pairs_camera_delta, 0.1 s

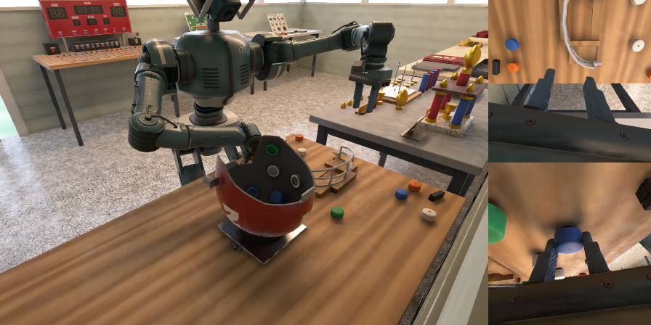R 83 16 1015, 30 46 84, -86 -25 45, 34. L 374 -176 870, 0 87 50, -51 -43 75, 40. Base. Camera 556, 0 -86 -51

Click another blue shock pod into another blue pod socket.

R: position x=-1 y=-9 z=-7 rotation rx=-0.4 ry=-0.2 rz=+0.3 grip=-33 | L: position x=+0 y=+0 z=+0 | base forward=+0 left=+0 turn_left=+0.0
